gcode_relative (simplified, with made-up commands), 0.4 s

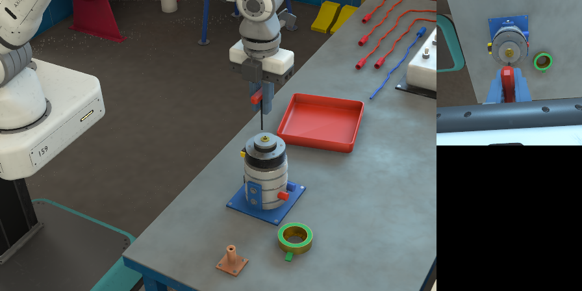R 674 88 246, -1 -2 -100, 100 -2 -1, 13. Camera 1184 -835 971, -44 66 -61, 86 51 -6

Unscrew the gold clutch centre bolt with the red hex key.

G91 G1 X-1.2 Y7.5 Z1.3 A0.2 B-0.1 C0.0 S0.0
